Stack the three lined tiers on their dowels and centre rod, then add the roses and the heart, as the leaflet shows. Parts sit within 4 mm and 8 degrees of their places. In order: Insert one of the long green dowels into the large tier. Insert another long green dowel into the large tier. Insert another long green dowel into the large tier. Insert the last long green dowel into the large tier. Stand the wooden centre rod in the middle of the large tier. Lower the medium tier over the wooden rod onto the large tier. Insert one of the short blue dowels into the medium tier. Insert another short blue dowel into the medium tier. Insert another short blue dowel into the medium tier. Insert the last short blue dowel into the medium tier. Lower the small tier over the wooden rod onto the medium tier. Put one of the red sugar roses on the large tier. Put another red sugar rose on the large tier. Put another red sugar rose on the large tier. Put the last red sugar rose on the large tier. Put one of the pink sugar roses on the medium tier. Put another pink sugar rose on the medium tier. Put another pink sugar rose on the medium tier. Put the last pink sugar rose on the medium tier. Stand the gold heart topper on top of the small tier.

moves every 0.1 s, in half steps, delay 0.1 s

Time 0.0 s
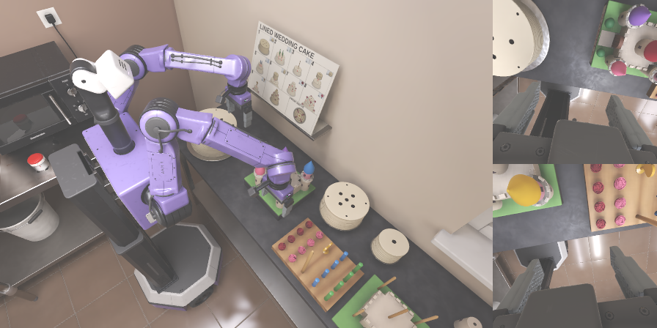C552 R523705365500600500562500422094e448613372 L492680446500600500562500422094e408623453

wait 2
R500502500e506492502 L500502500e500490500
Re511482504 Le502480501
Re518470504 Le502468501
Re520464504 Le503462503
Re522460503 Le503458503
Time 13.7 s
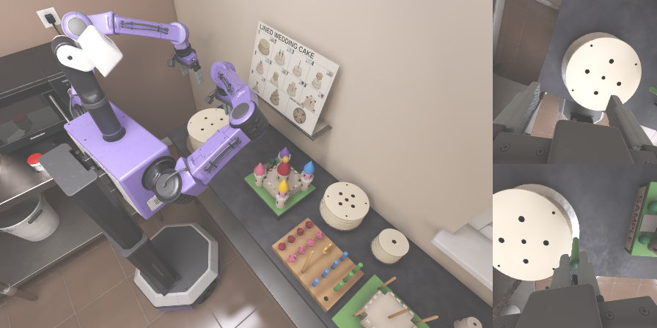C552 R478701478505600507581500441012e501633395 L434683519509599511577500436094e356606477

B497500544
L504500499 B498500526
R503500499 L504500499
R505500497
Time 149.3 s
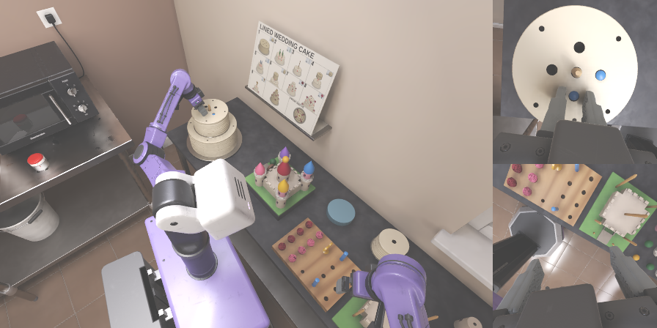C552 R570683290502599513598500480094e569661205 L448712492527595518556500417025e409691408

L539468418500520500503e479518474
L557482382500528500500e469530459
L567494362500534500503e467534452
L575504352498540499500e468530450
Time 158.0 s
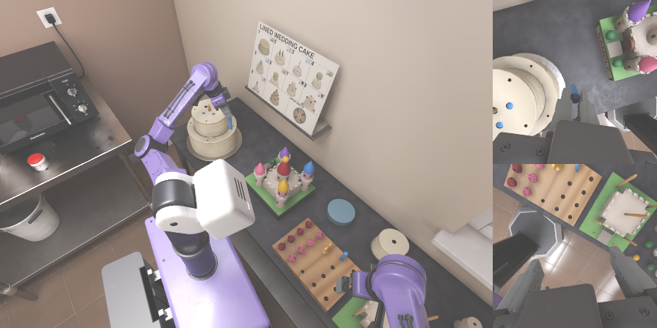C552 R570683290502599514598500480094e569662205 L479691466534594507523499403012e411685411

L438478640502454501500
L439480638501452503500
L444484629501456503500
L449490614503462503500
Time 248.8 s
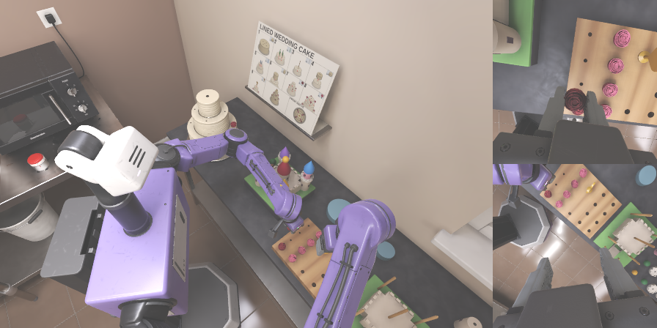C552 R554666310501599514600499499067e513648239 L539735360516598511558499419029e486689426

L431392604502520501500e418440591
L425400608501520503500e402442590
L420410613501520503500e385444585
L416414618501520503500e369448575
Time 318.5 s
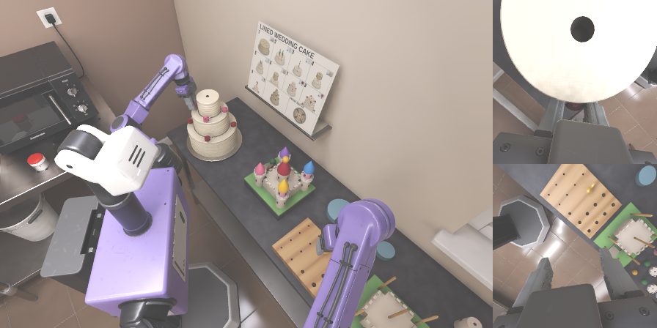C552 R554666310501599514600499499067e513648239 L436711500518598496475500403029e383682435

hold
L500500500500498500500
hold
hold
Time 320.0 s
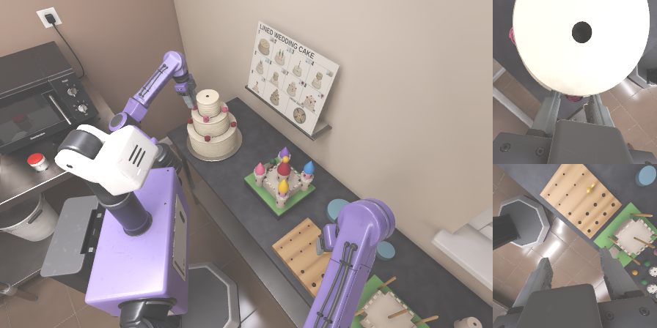C552 R554666311501599514600499499067e513648239 L436704500518598496476500403039e383680435

L508352475500500500495e504398508
L514354456e497392495
L521366435500500500497e490400480
L531402409498498499500e482426471
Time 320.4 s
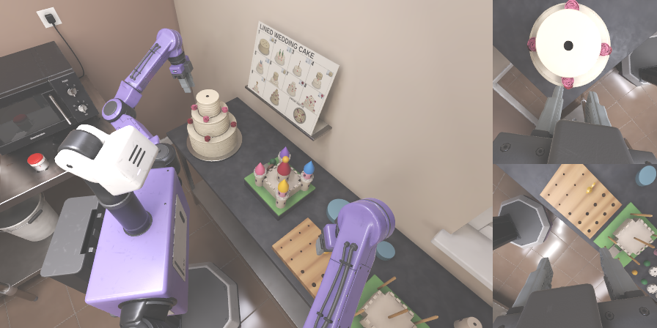C552 R554666311501599514600499499067e513648239 L437679495518598496476500403030e383664436

L542442389
L552492372498496499500
L558528365
L566556366498496499500
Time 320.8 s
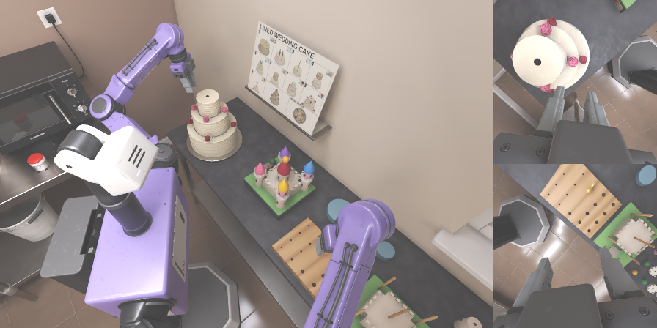C552 R554666310501599514600499499067e513648239 L445670476518598496477501403030e379654430

L571570370e485538489
L580578376497496501500e501550511
L589578381e517552531
L601568388498496499500
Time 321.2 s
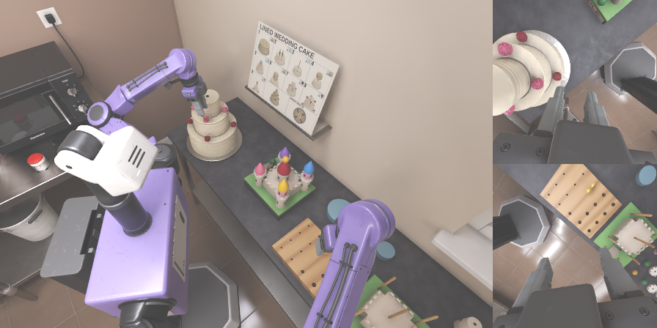C552 R554666310501599514600499499067e513648239 L457682455518598496479500402030e375660427

L614556394498496499500
L625544399500494500500
L634532404500494500500
L641520413501494498500
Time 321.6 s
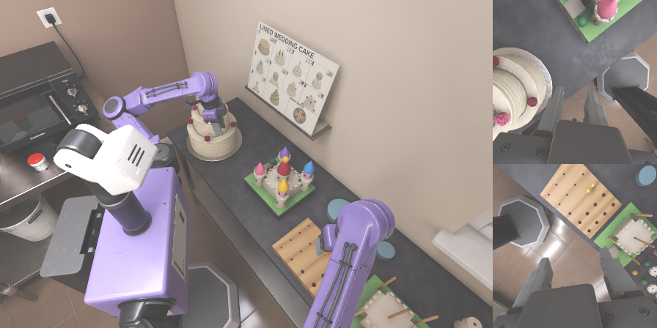C552 R554666310501599514600499499067e513648239 L476691437517599497482500402030e384662437

L646512417499492497500
L648506419499488497500
L648506419499486497500
L646506417499484497500
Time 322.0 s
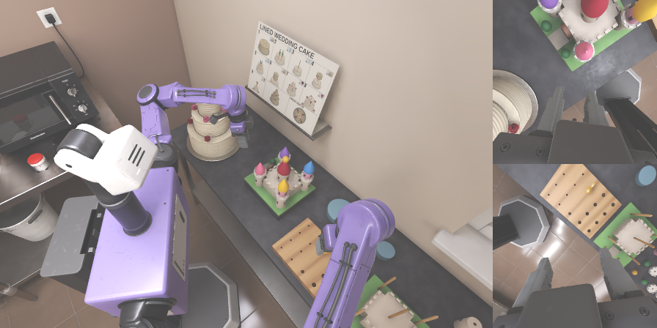C552 R554666311501599514600499499067e513648239 L501693424517599498487500401030e411661452

L644510412501480498500
L639516406500476500500
L633522400500474500500
L625532393500472500500
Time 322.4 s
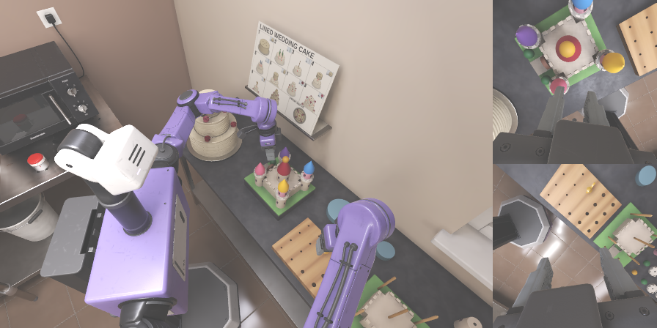C552 R554666311501599514600499499067e513648239 L525695409516599499499499400030e446669454

L616540388501470498500
L607548383501466498500
L601556381500464500500
L594562377500464500500e612516401
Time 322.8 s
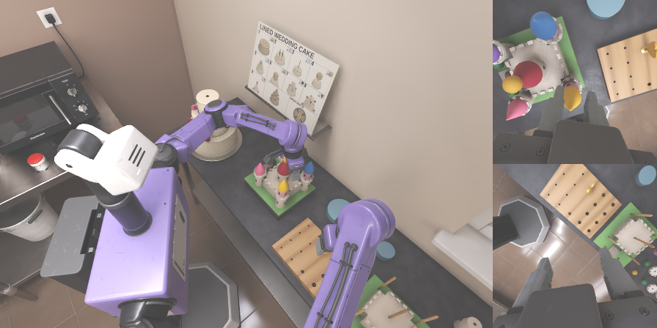C552 R554666310501599514600499499067e513648239 L544702390515599502517499402030e472671443

L590568378500464500500e602522392
L584574376500464500500e589526386
L579580378500464500500e576528380
L573586378501464498500e566528374
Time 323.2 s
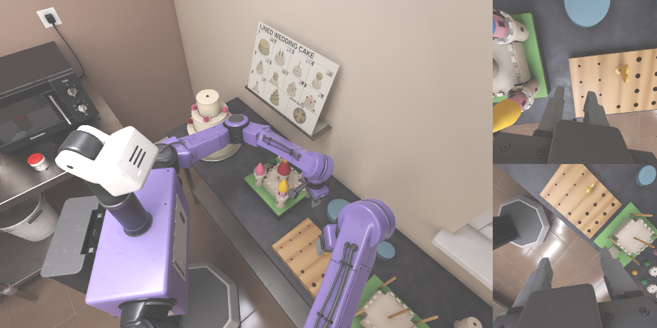C552 R554666310501599514600499499067e513648239 L560714370512599505538500408030e490674426

L568592381499466497500e552534372
L561600389499468497500e539534372
L551600405499472497500e529532377
L536590434501480498500e514530406
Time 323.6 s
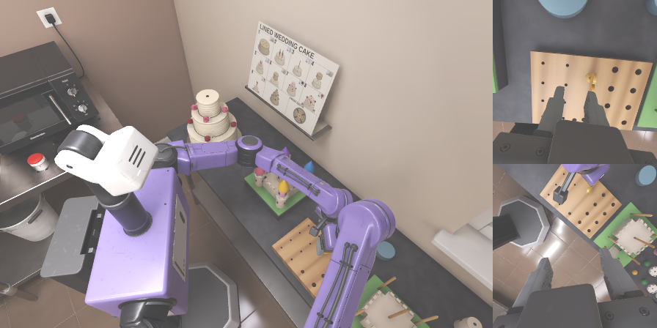C552 R554666310501599514600499499067e513648239 L571730350509599507556500417030e501679403

L520568462501488498500e501526444
L509540484
L503518497
hold
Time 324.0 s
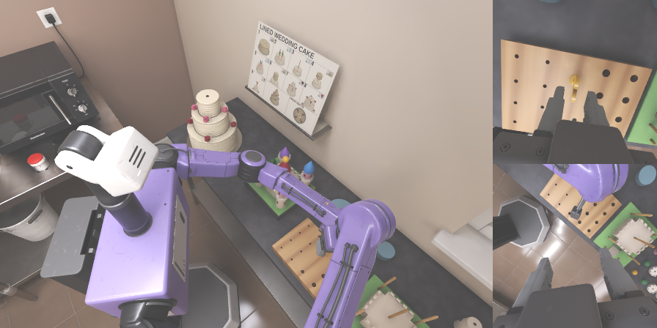C552 R554666310501599514600499499067e513648239 L574741343509599508562500421030e503684390

hold
hold
L500508500
L500520500
L500536500
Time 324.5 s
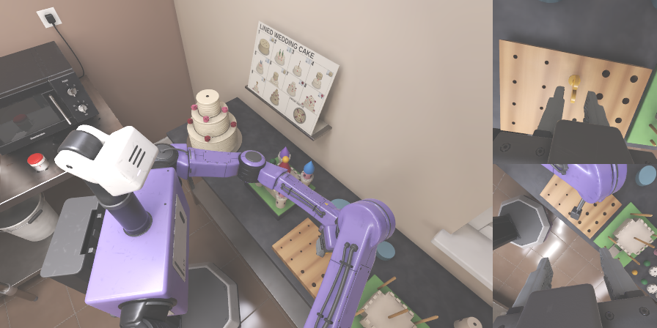C552 R554666310501599514600499499067e513648239 L574742343510599508562500421030e503684390

L501544498
L501542498
L501534498
L500520500501502498500
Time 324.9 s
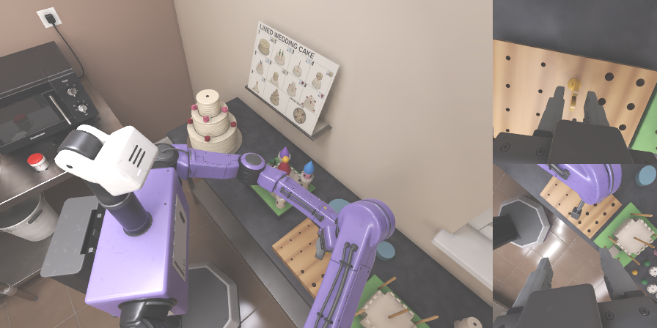C552 R554666310501599514600499499067e513648239 L575748343509599508562500421030e502686389

hold
L500502500
L500500500498500499482
hold
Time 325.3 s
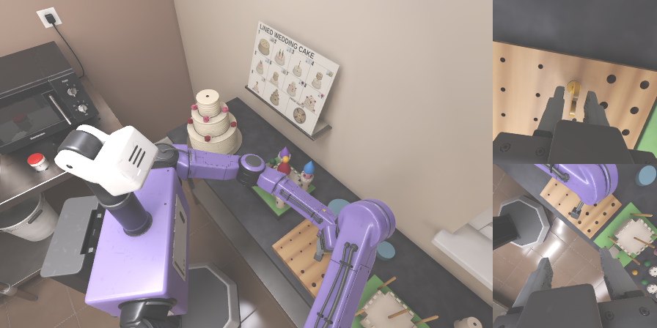C552 R554666310501599514600499499067e513648239 L575751343510599508561500421030e502687389

hold
hold
L500500500500500500488
hold
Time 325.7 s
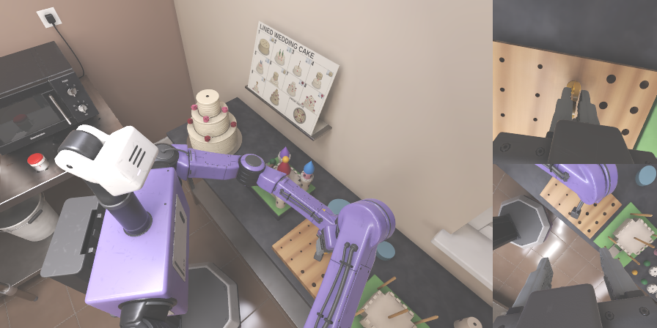C552 R554666310501599514600499499067e513648239 L575751343510599507561499421012e502687389

hold
hold
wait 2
L500482500
L497462501e504492508
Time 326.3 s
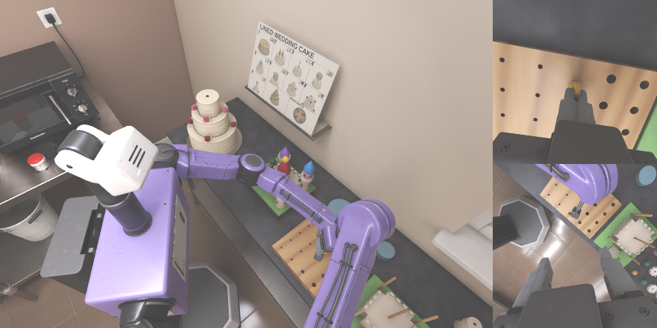C552 R554666310501599514600499499067e513648239 L575751343510599507561499421005e502687389

L487434506e503480528
L472418514e501476549
L442410530500498500500e492472584
L413414548e479472611
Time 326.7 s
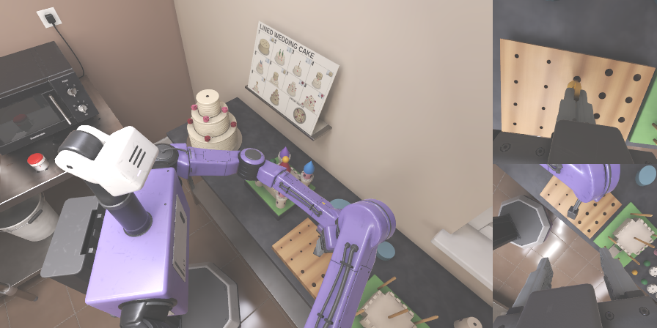C552 R554666310501599514600499499067e513648239 L572740344511599507561499421005e502685393

L389428565501496503500e462472631
L377442576501494503500e451468631
L372452585501492503500e441470626
L373458587501490504500e430470620
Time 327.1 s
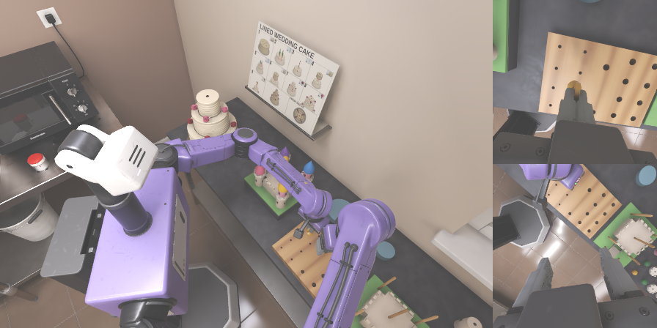C552 R554666310501599514600499499067e513648239 L554728355512599507563498422005e497680413

L374460592501490504500e420472613
L379460596501488504500e409470607
L382460601501486503500
L387458604501484503500
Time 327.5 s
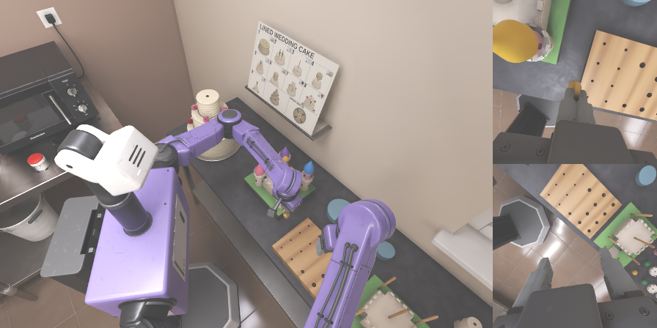C552 R554666310501599514600499499067e513648239 L533721370511599508568498426005e483675434

L390458607501482503500
L395456611501482503500e360472575
L398454614501480503500e350478563
L403452618501478503500
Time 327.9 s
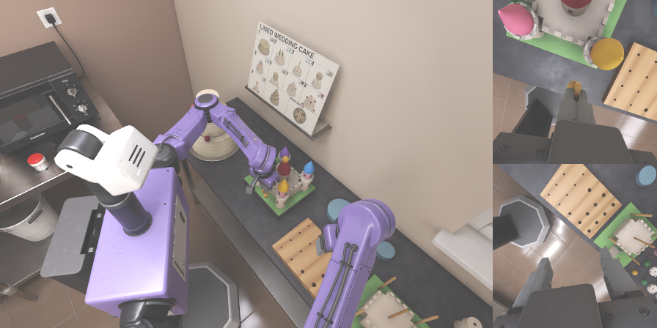C552 R554666310501599514600499499067e513648239 L515713388510599509575498433005e462669449

L407450619501476503500
L409450620501476503500
L413450621501474503500
L414450624501472503500
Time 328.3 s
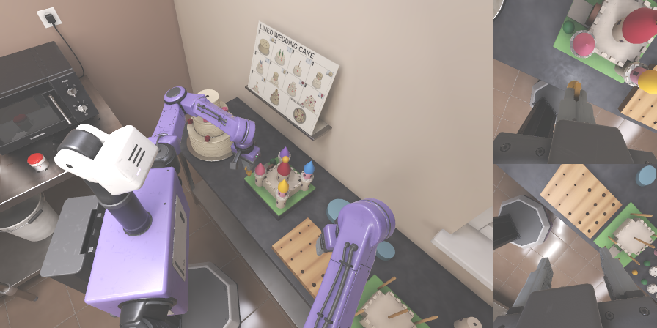C552 R554666310501599514600499499067e513648239 L499705408508599510583499444005e434666455

L417448627499468502500
L419448627499466502500
L423446629499464502500
L427446630501462503500
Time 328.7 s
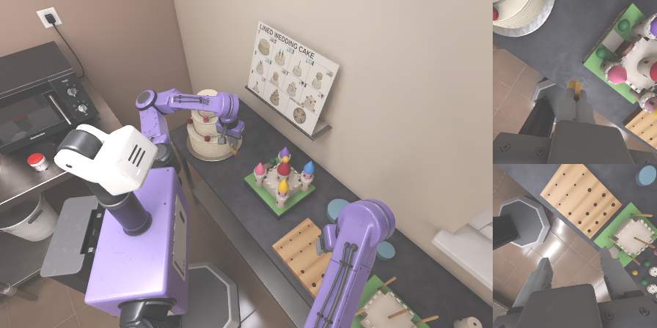C552 R554666310501599514600499499067e513648239 L485696430506599511592499460005e408667451

L429446630501458503500
L431446631502454501500
L432446634502450501500
L436446635502448501500e466456474
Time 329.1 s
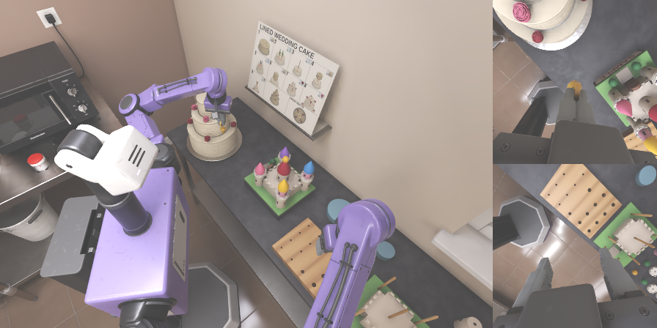C552 R554666310501599514600499499067e513648239 L473687451503599512599499484005e395666445

L438448633502444501500
L443448633502438501500e492438485
L445450633502434501500e505438491
L450454631502430501500e516432495
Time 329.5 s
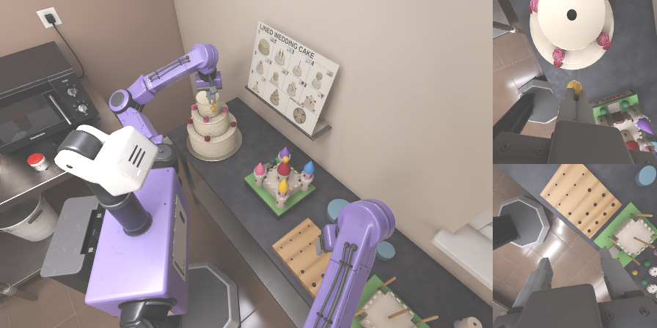C552 R554666310501599514600499499067e513648239 L462678474498599512599499517005e390658441

L455464622502432501500e527442502
L464476606502438501500e530450503
L476492576502454501500e524468504
L485506546502472501500e514484502
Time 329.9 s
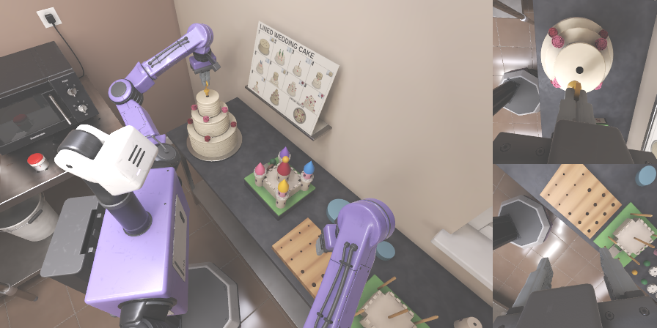C552 R554666311501599514600499499067e513648239 L455672494493599510585500553005e394647441

L493510521502486501500e504496501
hold
hold
hold
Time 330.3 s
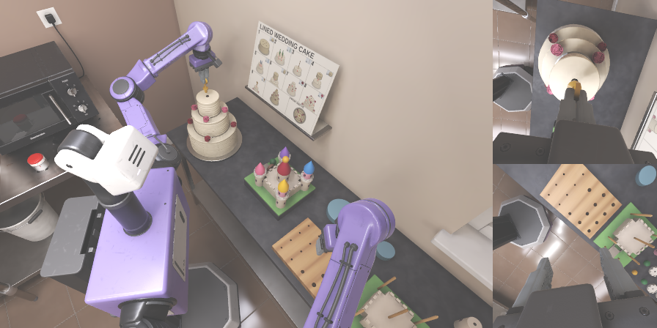C552 R554666310501599514600499499067e513648239 L453674498492599510580500560005e396645442

L503508499497500497500
L505516497494500494500
L505522497
L504524499495500496500
L503526499
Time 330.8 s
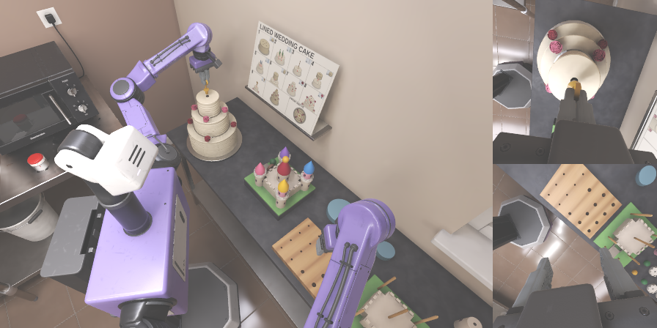C552 R554666310501599514600499499067e513648239 L454676497495600508580499560005e396647442

L501530498
L500532500
L500534500
L500524500
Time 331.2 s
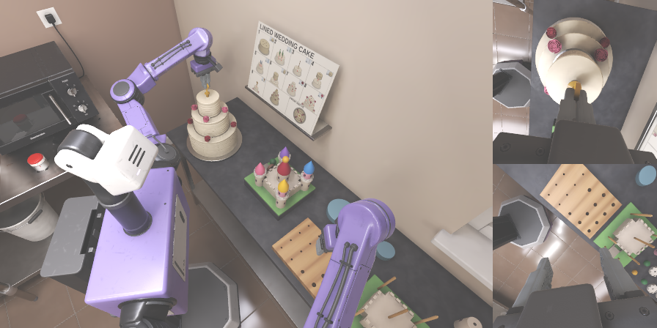C552 R554666310501599514600499499067e513648239 L454681497495600507580500560005e395649442

hold
hold
hold
L500500500500500500517
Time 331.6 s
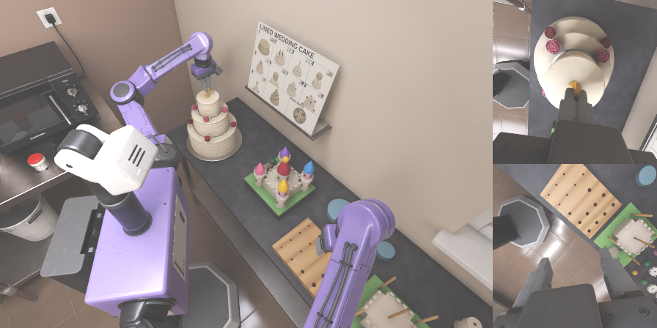C552 R554666310501599514600499499067e513648239 L454684497495600507580500560005e394650442

hold
hold
hold
hold
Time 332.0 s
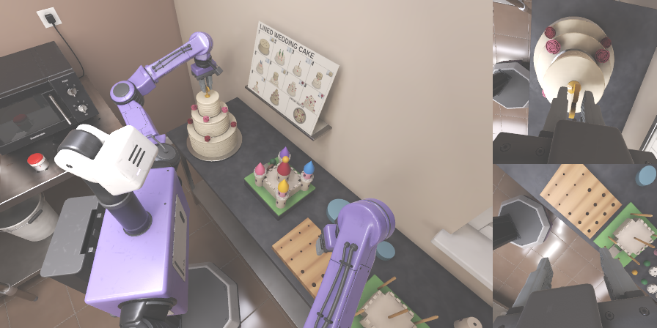C552 R554666311501599514600499499067e513648239 L454684498495600507580500560022e394650442

hold
L500490500
L500480500
L500460500
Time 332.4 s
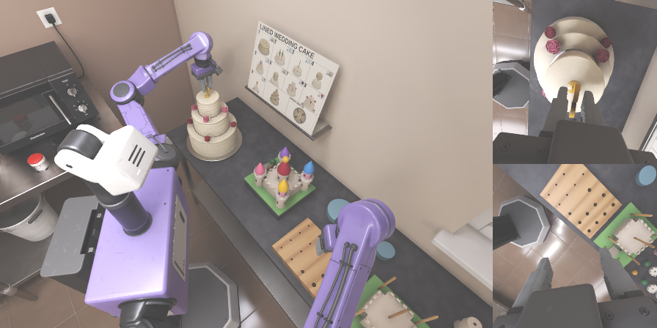C552 R554666310501599514600499499067e513648239 L454683498495600507580500560022e394650442

L499448496500500500513
L499444491
L496454480500500500526e499478491
L492468460e483482482
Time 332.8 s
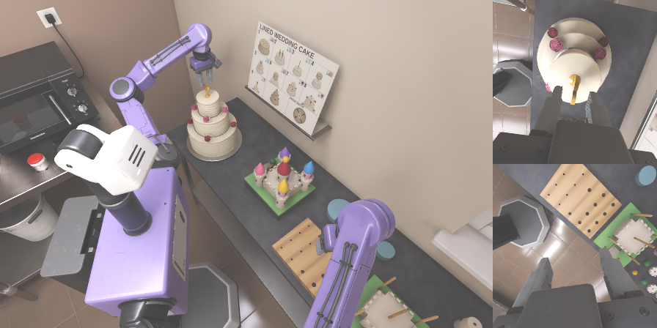C552 R554666310501599514600499499067e513648239 L454675497495600507580500560047e395646442

L488480439500500500512e466484470
L483486417e451480455
L481490403e448480447
L479496403e448486447
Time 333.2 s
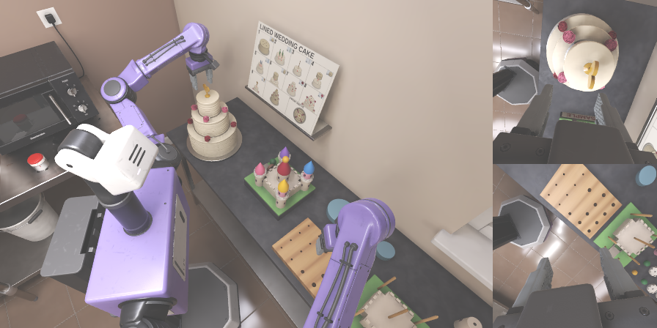C552 R554666311501599514600499499067e513648239 L452671486495600507580499560060e391643437

L479500414
L485504436
L491504457
L497504478
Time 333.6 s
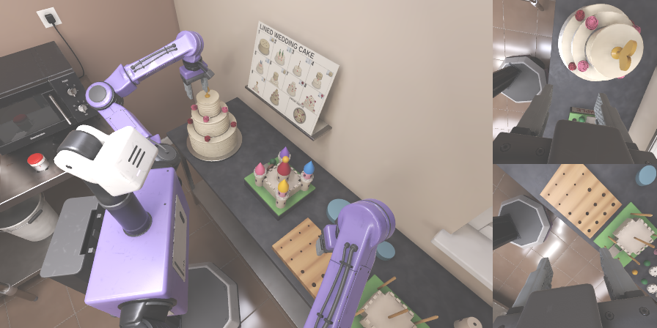C552 R554666310501599514600499499067e513648239 L449671472495600508580499560060e383641429

hold
hold
hold
hold
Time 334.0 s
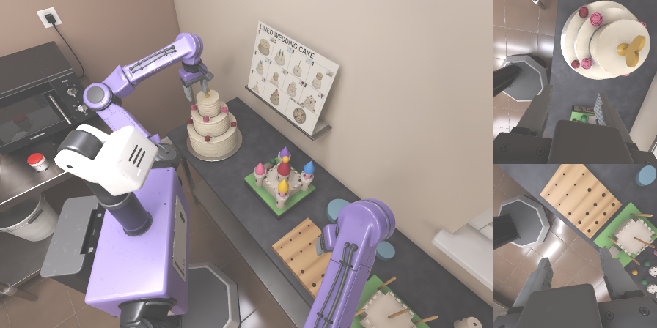C552 R554666310501599514600499499067e513648239 L449671471495600507580500560060e381640427

hold
hold
hold
hold
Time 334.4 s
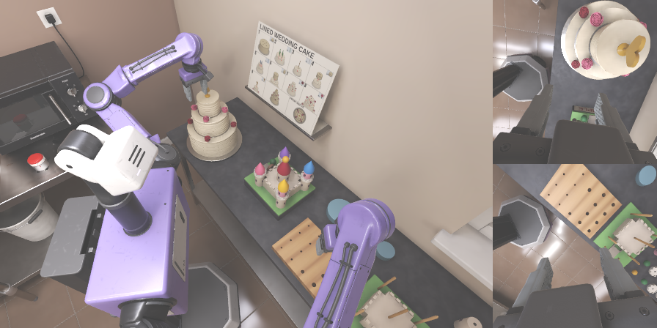C552 R554666310501599514600499499067e513648239 L449671471495600507580500560060e382640427

hold
hold
hold
hold
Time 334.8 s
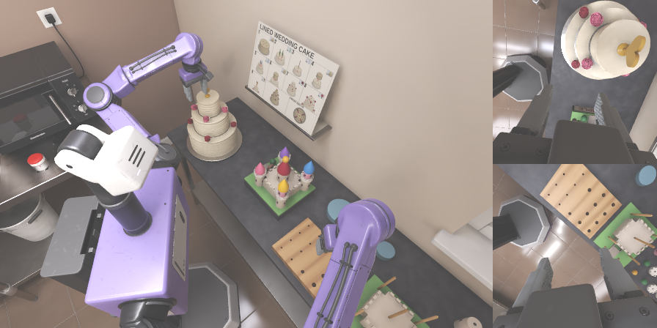C552 R554666310501599514600499499067e513648239 L449671471495600507580500560060e382640427

done
